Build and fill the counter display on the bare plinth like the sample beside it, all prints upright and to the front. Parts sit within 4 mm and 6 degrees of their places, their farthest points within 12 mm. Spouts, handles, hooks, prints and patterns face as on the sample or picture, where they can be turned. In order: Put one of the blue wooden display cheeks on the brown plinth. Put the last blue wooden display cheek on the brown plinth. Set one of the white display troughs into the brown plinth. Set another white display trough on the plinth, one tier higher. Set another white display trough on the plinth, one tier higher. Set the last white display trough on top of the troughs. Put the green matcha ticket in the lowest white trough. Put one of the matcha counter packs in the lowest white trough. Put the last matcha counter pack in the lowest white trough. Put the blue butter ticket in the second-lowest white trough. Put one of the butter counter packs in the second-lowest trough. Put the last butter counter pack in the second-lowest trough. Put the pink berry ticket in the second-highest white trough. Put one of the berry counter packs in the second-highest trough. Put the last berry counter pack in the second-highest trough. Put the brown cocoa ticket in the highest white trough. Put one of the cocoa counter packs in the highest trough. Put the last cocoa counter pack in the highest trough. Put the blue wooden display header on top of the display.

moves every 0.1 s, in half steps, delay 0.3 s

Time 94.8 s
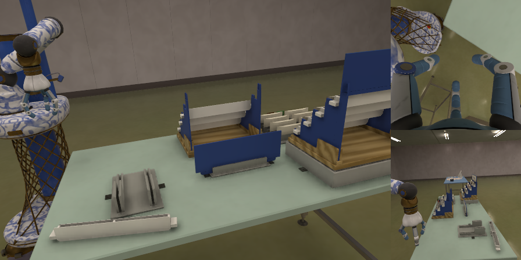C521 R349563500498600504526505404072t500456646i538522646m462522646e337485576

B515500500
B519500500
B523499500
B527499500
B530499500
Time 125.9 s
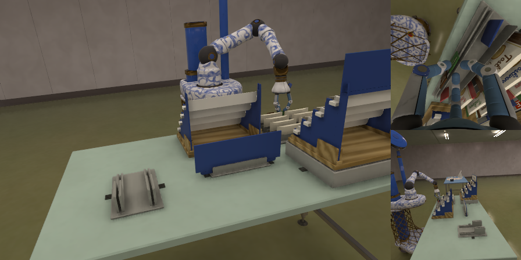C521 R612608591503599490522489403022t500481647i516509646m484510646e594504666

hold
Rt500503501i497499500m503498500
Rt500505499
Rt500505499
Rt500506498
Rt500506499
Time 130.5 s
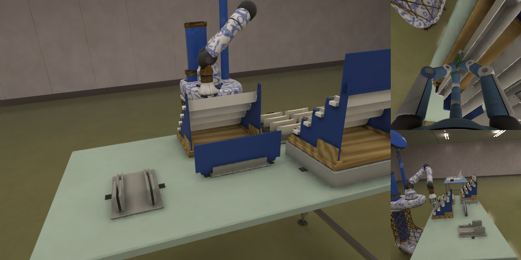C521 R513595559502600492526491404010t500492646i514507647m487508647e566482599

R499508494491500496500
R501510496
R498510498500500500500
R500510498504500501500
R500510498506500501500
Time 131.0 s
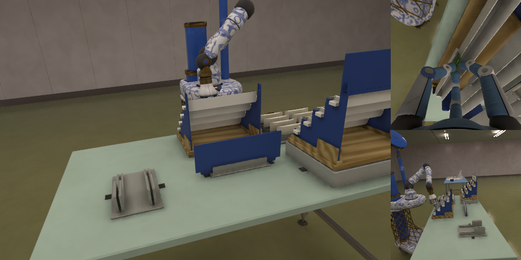C521 R514597557506598483525482405010t500492646i514507647m487508647e562481597

R500508498507500504500
R500504498
hold
hold
Rt500497500i503501500m497501500
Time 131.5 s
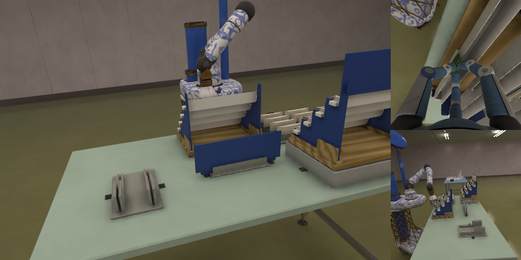C521 R514599556504599488525487404010t500492646i514507647m487508647e564484595

hold
Rt500497500
Rt500497500i503502500m497501500
Rt500496500i503502500m498502500
Rm498502500
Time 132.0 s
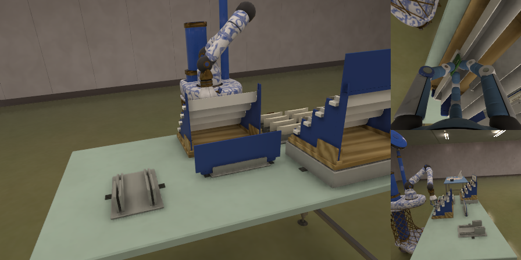C521 R514599556504599488525487404015t500489646i516508647m485509647e564484595

Ri502502500m497502500
Rt500499501
hold
hold
R500484500t500491500i502501499m498501500
R502466500t500486500i506504499m494503500
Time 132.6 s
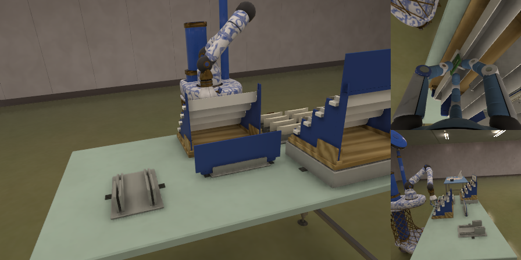C521 R514599556504599487525487404024t500484647i519511647m481511647e564484595

R512444501e510474541
R525430497i505503500m495503500e518472557
R552432495502500500500e530478570
R575444492e539490574
R594458490502500500500e544502571
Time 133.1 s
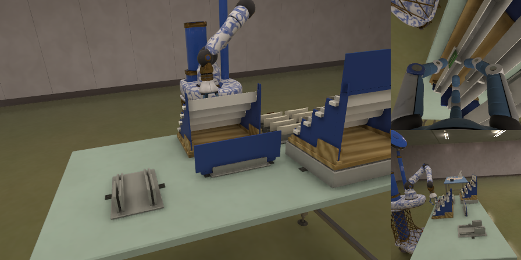C521 R516588556504599487525487404041t500471647i524514646m476514647e566478604

R603468489504500501500e543510565
R604472490e541514558
R604472490e536516553
R607472488502498500500e531518546
R605472488e525518538
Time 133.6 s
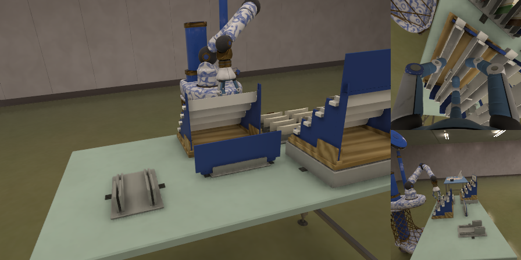C521 R541576554503599490525489404043t500470647i525515646m474515647e577478623

R604472490e522518531
R604474490502500498500e520520523
R605476488e517522514
R601484489e519524508
R592510491500498498500
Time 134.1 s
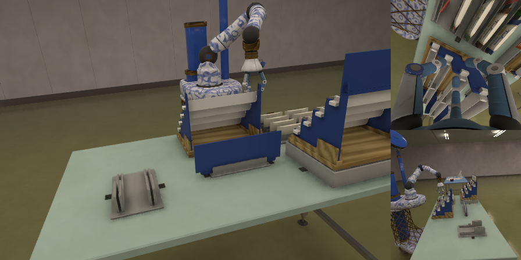C521 R571568551502600491526491404043t500470647i525515646m474515647e585484634

R580542491
R549568492500500500500
R521582496e522542484
R507586497500500498500e520542484
R500582498e516536485
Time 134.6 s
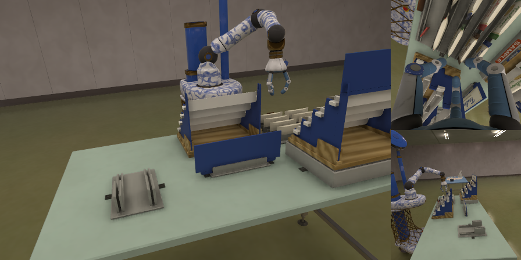C521 R593575549501600493526492404043t500470647i525515646m474515647e591493633

R498564500e511526488
R498542502e508518493
R498520500
hold
hold
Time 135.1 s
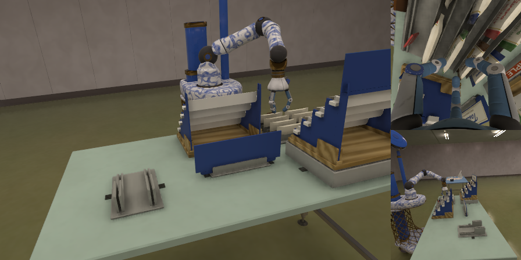C521 R594594549502600493526493404043t500470647i525515646m474515647e595502629

hold
hold
R500510500
R502520502
R502530500
R500534500
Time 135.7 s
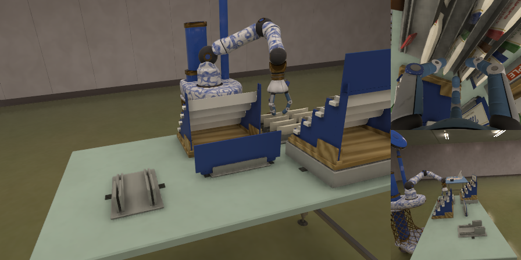C521 R594596549502600493526493404043t500470647i525515646m474515647e595503629

R500530500
R500522500
R500512502
hold
hold
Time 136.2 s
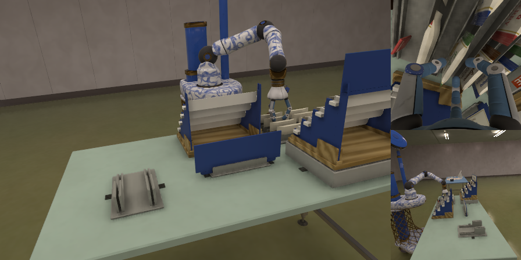C521 R595604549502600493526493404043t500470647i525515646m474515647e596506627

hold
Rt500504501i497498501m503498501
hold
Rt500505501
Rt500506499i497498500m503498500
Rt500507499i497498500m504498500
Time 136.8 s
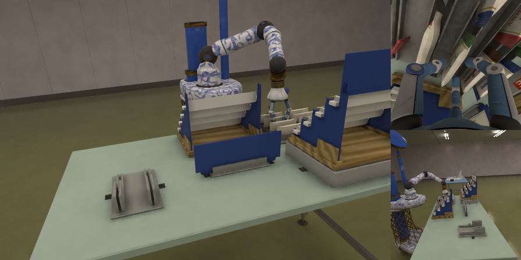C521 R595604549502600493526492404039t500473648i524514647m476514647e596507627

Rt500505499i497498500m504498500
Ri496498500m504498500
Rt500503499m504497499
Rt500504499i496498500m505496499
Rt500505498i496497499
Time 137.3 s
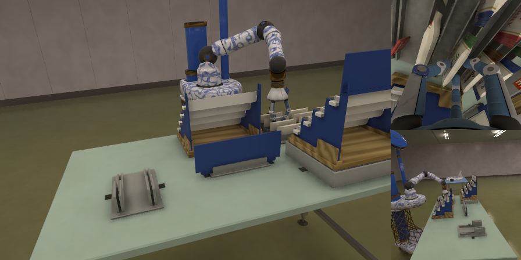C521 R595604549502600493526492404029t500479647i520512648m480512648e596507627

Rt500506498i496496499
Rt500507497i495495498
R500498500i495494497
R500484500e501498506
R500466500e498488510
R500444500e491474512
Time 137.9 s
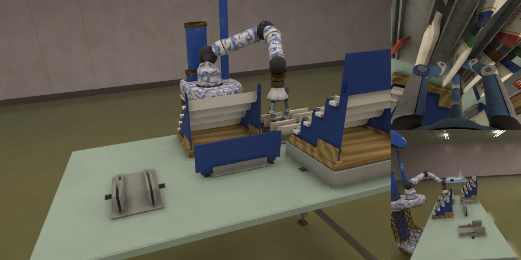C521 R595604549502600493526492404026t500481647i518511648m481512648e596507627

R500424500e487464514
R500414500e484460515
R500412500e483460515
R500412500e483462513
R496410499e481462510
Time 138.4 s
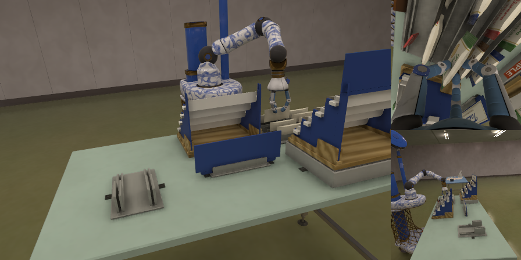C521 R595587549502600493526492404026t500481647i518511647m481512648e594499631

R488412499e478462509
R471416500e476462507
R447430501e472460504
R424450500500500500500e471462500
R406476498e475468495
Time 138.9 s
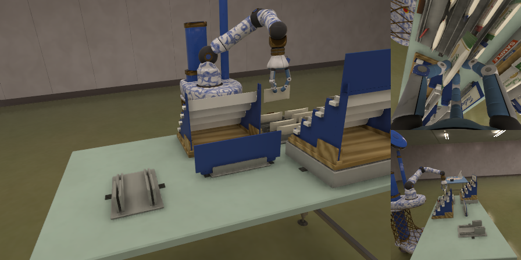C521 R591563549502600492526492404026t500481647i518511647m481512648e588488634

R396498498e476474489
R394512500500500500500e477478483
R392516499498500502500e476480477
R392518499e475480472
R394518500e471482465
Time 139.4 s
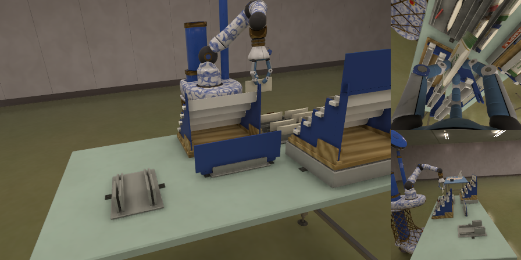C521 R566557549503600492526491404026t500481647i518511647m481512648e580479632

R394518500e468482458
R394518500498500500500e467484454
R394520500e461486451
R392520499e458488448
R392518497e454492445
